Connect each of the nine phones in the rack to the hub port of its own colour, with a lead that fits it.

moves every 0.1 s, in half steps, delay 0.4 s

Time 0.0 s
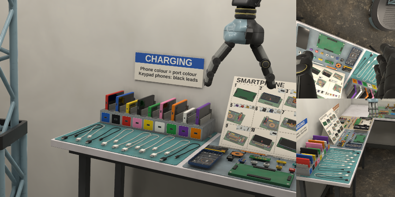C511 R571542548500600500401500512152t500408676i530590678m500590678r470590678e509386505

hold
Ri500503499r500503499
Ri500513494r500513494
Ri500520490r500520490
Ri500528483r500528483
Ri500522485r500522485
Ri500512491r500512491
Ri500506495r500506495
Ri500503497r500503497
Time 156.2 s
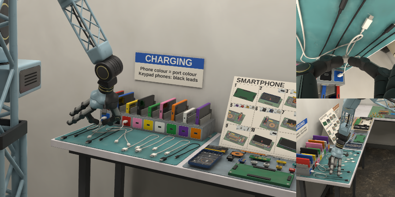C511 R458612666486590542401489491008t500483657i530624658m500515661r470621661e407453625

R500492498t500511495i500497502m500481489r500499501
R500484500t500518489i500494505m500471480r500494505
R501480504500502500500t500521486i500493505m500468476r500492506
R504478507500506500500t500522485i500494504r500492506
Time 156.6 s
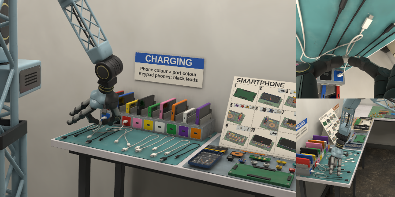C511 R458611666486590542401489491008t500483657i530623658m500515661r470621660e407453625

R504480511498510498500i500496503r500492506
R505484515496512499500i500499500r500492505
R504486518496514499500i500501499r500492505
R506490517498516498500
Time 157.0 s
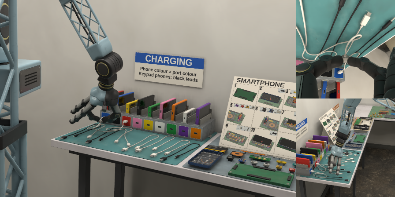C511 R459608667487590543401489493008t500483659i530610669m500514661r470614665e406449623

R506494517498516498500t500522484i500503498m500468477r500493504
R506500517498516498500
R506502519498514498500
R506504519498514498500r500497501
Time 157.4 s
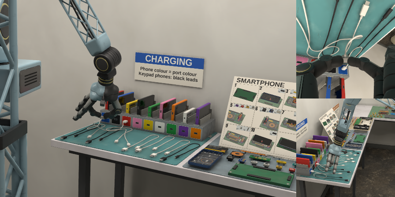C511 R460605670492591541401490503008t500483659i530604673m500514661r470606671e403447622

R506506517498514498500
R506508517498514498500r500497501
R506510519498514498500r500496502
R508512519498514500500
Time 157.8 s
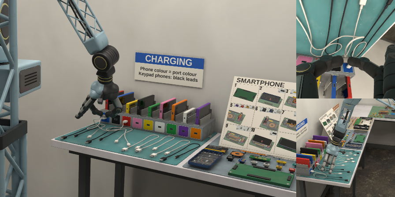C511 R462605674497592540402491515008t500483659i530605672m500514661r470600674e402447622

R508512519500514498500
R508514519500514498500
R506514519500512498500
R508514519500510500500
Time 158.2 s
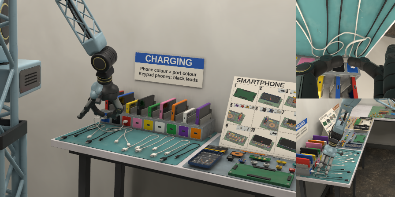C511 R463607678502592538404491525008t500483659i530605672m500514661r470596676e401450624

R510516518500510500500
R508514519500508498500
R506512517500506498500
R505510515500504500500
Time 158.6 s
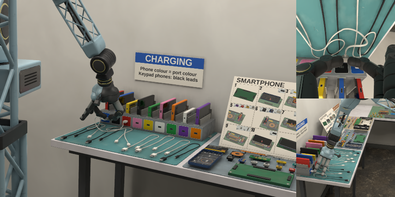C511 R464610682506592538406492533008t500483659i530605672m500514661r470595677e400452625

R507508513
R506506511
R504504509t500522483m500468478
R504502509
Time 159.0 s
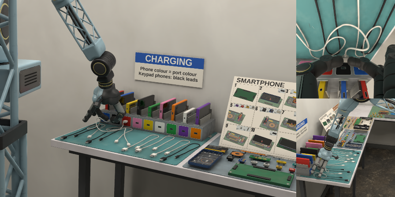C511 R467613686508593537408493539008t500483659i530605672m500514661r470595677e401457627

R504502507
R503502504
hold
hold
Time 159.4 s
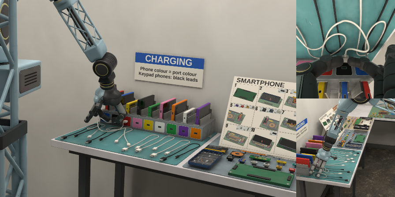C511 R468614688508593537408493539008t500483659i530605672m500514661r470595677e402458628

hold
Ri500507495r500509495
Rm500467476r500519489
Ri500507495r500519489
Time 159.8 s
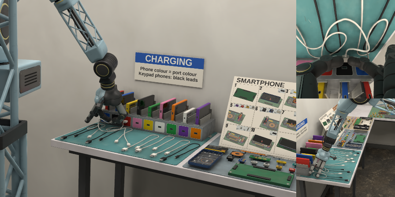C511 R468615689508593537408493539008t500484659i530605672m500514662r470595677e402459628

Ri500507495r500518488
Ri500507495r500516487
Ri500507495
Ri500507495
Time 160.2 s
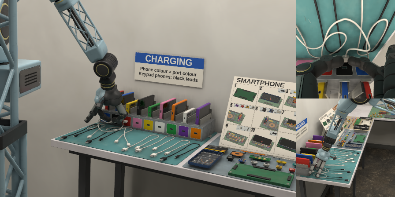C511 R468614689508593537408493539008t500484658i530607671m500515662r470610668e402459628

Ri500507495
hold
hold
R501498504500502500500
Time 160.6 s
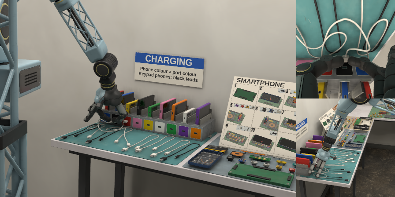C511 R468614689508593537408493539008t500484658i530611668m500515662r470625656e402459628

R504496509500504500500
R504496511500504500500
R504496509500504500500
hold
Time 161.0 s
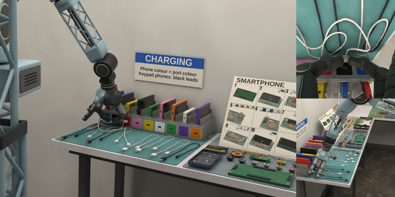C511 R468614689508593537408493539008t500484658i530617664m500515662r470626655e402459628

hold
hold
R501498504
R501494506
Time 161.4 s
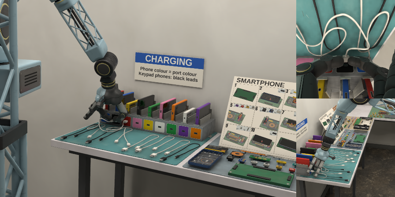C511 R469614691509593536409493542008t500484658i530617664m500515662r470626655e402459628

R501494506
R501496504
R503500504
R503500504
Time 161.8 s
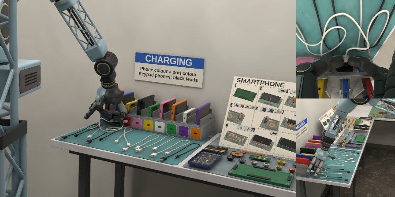C511 R469613692509593536409493542008t500484658i530617664m500515662r470626655e402459628

R503500504
R501500504
R501500504498500500500
R501500504
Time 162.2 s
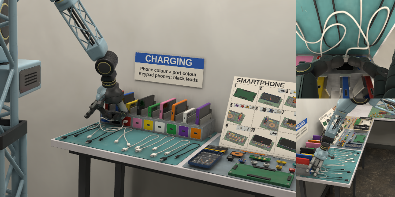C511 R470613692509593536409493542008t500484658i530617664m500515662r470626655e402459628

R501500504
R503500504
R503500504
hold
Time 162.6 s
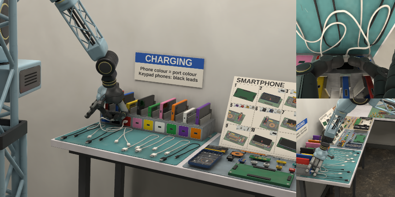C511 R470613693509593536409493542008t500484658i530617664m500515663r470626655e402460628

hold
R503500504500500502500
R502500502501500504500
R502500502503500505500
R502500502504500507500
R502500502503500505500
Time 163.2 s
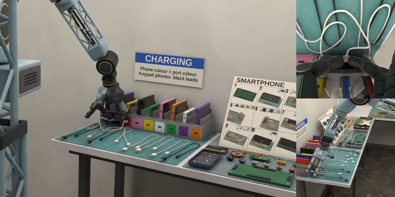C511 R470613693509593535409493542008t500485657i530617664m500515663r470626655e402460628

R502500502503500504500
hold
R503500504
hold
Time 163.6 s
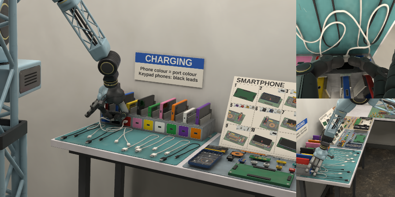C511 R470613693505593537410488541007t500485657i530617664m500515663r470626655e405460628

hold
hold
hold
hold
